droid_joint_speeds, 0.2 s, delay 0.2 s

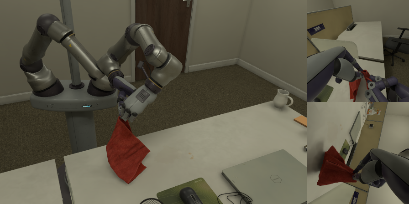R joints -54 56 96 -125 39 60, 512 294 230, 84 -22 -50, 24 97 -2, 0, tips 18 41 138, 23 55 138, 6 35 92, -11 28 71. L joints 10 38 53 22 79 -41, 559 297 247, -31 -34 -89, -81 58 6, 0, tips 17 -40 138, 23 -55 138, 6 -32 82, -11 -27 71. Camera 1313 317 778, -85 9 -53, 9 100 4

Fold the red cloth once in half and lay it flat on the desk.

[-0.13, -0.24, 0.19, 0.38, -0.08, 0.19, 1.00, 0.000, 0.000, 0.000, 0.000, 0.000, 0.000, 0.000, 0.002, -0.007, 0.000, 0.000, 0.000, 0.30, -0.43, 0.38, -0.01, -0.09, -0.11, 1.00, 0.000, 0.000, 0.000, 0.000, 0.000, 0.000, 0.000, 0.000, 0.000, 0.000, 0.000, 0.000]
